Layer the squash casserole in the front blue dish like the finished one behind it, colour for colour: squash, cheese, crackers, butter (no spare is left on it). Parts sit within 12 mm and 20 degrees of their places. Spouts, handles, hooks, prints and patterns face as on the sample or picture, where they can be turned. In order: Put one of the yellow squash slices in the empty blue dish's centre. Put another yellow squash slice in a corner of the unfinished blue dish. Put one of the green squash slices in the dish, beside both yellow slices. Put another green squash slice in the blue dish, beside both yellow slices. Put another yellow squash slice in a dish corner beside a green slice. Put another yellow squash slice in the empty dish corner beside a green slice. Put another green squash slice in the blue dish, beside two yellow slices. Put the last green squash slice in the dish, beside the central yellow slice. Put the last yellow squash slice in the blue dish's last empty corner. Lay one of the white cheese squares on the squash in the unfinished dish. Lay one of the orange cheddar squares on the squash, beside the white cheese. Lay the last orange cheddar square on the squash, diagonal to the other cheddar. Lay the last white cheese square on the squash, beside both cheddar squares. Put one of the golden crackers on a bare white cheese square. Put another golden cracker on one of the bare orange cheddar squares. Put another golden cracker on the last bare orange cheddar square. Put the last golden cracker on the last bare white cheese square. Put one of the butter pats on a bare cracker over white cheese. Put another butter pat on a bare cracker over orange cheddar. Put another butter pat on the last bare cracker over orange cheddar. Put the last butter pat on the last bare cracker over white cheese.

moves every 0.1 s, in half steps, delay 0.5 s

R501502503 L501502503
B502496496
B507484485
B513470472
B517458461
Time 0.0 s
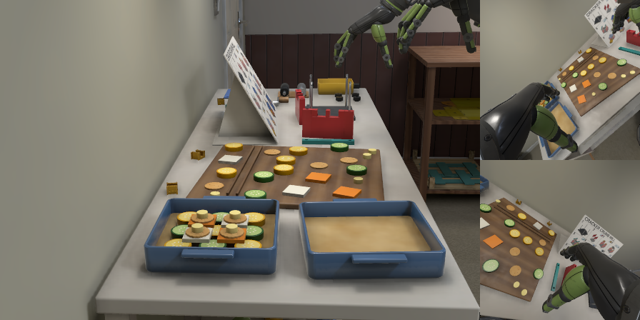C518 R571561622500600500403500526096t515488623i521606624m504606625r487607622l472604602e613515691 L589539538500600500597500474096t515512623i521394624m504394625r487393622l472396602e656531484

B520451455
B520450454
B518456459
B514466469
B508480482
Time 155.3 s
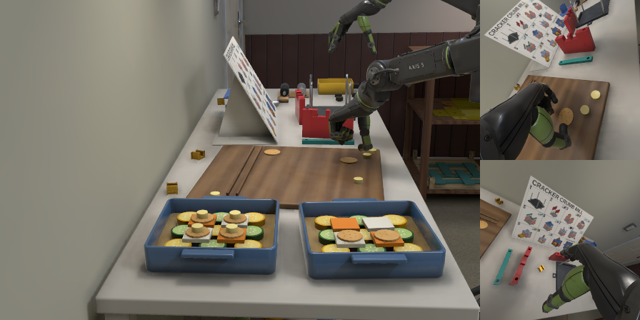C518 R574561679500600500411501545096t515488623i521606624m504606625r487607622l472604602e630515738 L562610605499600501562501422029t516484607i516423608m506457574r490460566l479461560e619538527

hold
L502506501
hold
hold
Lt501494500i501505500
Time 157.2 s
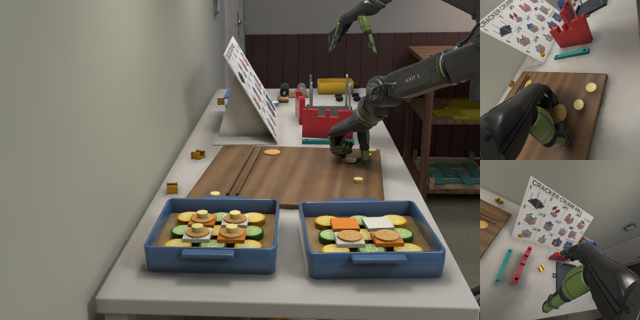C518 R574561679500600500411501545096t515488623i521606624m504606625r487607622l472604602e630515738 L562617604499600501562501422022t516479606i517428607m506457570r490460562l479461556e616539528

L499448479500492500500
L494458462500486500500m500499498r499499498l500499498
L491472447500480500500
L490486441500474500500
L490494439500470500500m500499500r500498499e544486496
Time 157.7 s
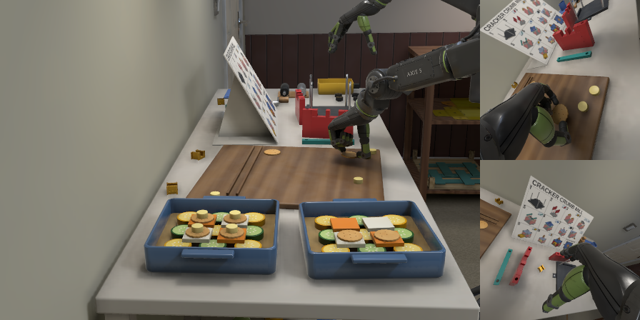C518 R574561679500600500411501545096t515488623i521606624m504606625r487607622l472604602e630515738 L562612604499600501563501422022t517480607i517428607m506457565r491460558l479460553e618538528

L490500439500466500500
L489500437500464500500
L489500437499462502500
L490502439499462502500
L490502439498464499500
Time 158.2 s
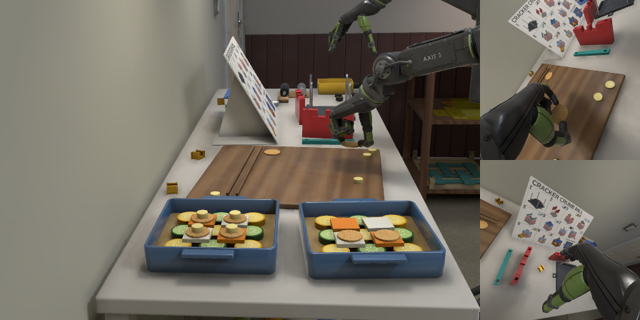C518 R574561679500600500411501545096t515488623i521606624m504606625r487607622l472604602e630515738 L559603589499600501578501437023t517479607i517428608m506455563r490458556l478459551e631531526

L489502437498464499500e522504497
L489502437500464500500e520506498
L489500437500464500500
L490502439498464499500
L489502440497464500500
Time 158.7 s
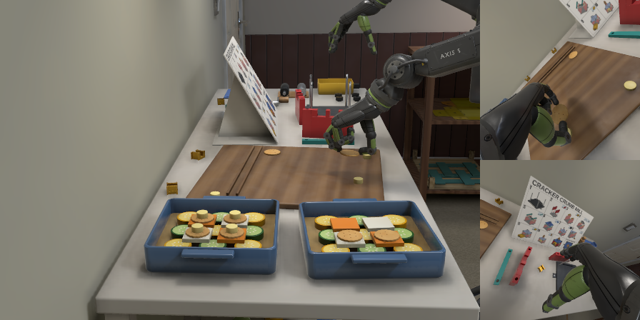C518 R574561679500600500411501545096t515488623i521606624m504606625r487607622l472604602e630515738 L556603571499600501595501468023t517479607i517428608m506455563r490457556l478459551e639528526

L487500439499464502500
L489500437500464500500
L490500439500464500500
L490502439500462500500
L489502437498464499500e491512498
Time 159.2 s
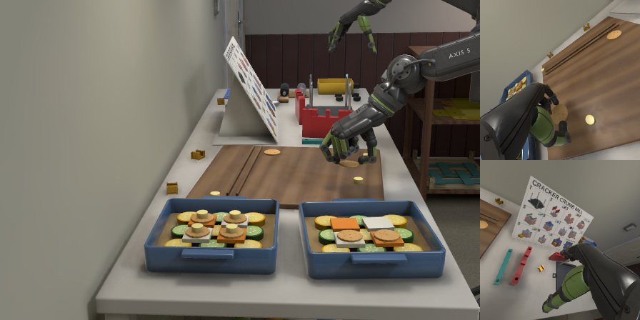C518 R574561679500600500411501545096t515488623i521606624m504606625r487607622l472604602e630515738 L553603555499600500600501499023t517479607i517428608m506455563r490457556l478459551e643529526

L489500437498464499500e490516497
L489500440499464502500e488510498
L489500440499466502500
L489502437498468499500
L489500437498472499500
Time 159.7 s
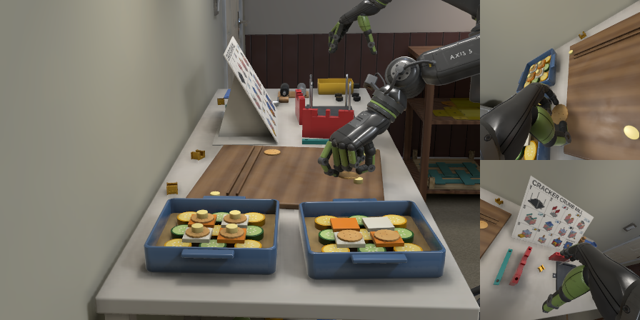C518 R574561679500600500411501545096t515488623i521606624m504606625r487607622l472604602e630515738 L550603538499600500594501534023t517479607i517428608m506455563r490457556l478459551e643529526

L490502439500478500500
L490504439499484502500
L489508437497490500500
L491516447
L494528462
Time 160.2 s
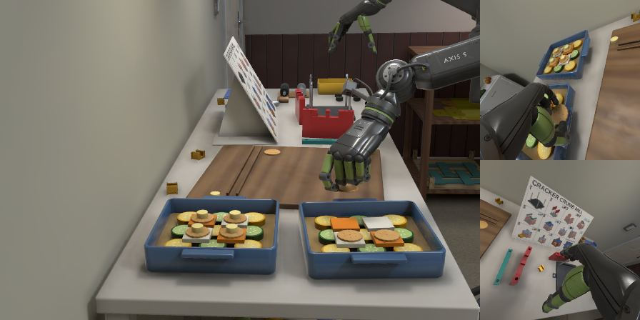C518 R574561679500600500411500545096t515488623i521606624m504606625r487607622l472604602e630516738 L546603520499600500578501562023t517479607i517428608m506455563r490457556l478459551e639532525

L497530478
L499526492
L500518500
Lt499493498i501507498l500499500
hold
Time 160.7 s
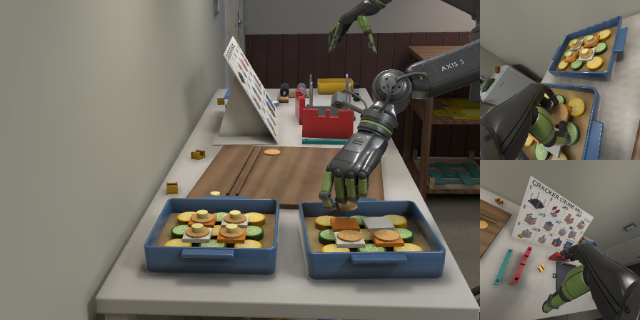C518 R574561679500600500411500545096t515488623i521606624m504606625r487607622l472604602e630516738 L543607503499600499571501570023t517479607i517428608m506455563r490457556l478459551e634534525

hold
Lt500494498
L502498501t500497499i500503499
L502496501t500501500i500499500
L500494503t500503500i500497500
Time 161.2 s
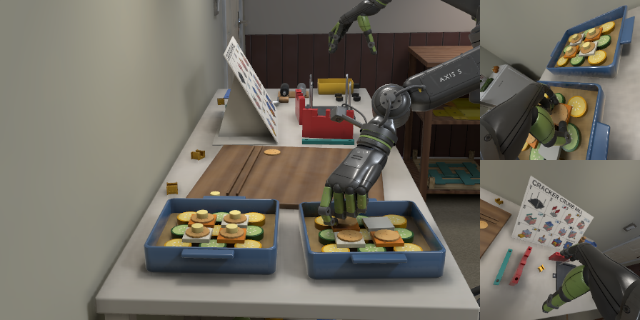C518 R574561679500600500411501545096t515488623i521606624m504606625r487607622l472604602e630516738 L543611502499600499572501570023t516479607i517428608m506455563r490457556l478458551e632535525

L501486506t498505501i499495500
L500476510t500504500m500501504r500501502l501502502
L496470528t500502500m500502507r500502506l500501503e508500499
L491470549m500502507r500501504l500501504
L490480558500502500500m500500506r500503504l500501502
